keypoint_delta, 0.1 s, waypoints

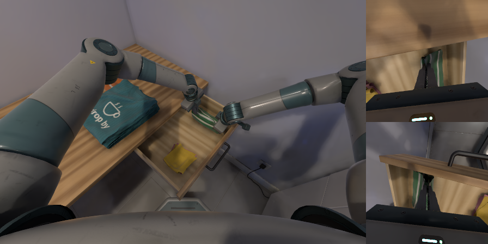R 195 674 442, 0 92 38, -64 29 -71, 5. L 77 674 543, 21 96 18, 63 -27 72, 3. Base. Head 0 55. Camera 1422, 0 82 57, 100 0 0

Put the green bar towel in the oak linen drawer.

R485518484498502496504499503 L485518484497501495503498502 B500500500 E503499
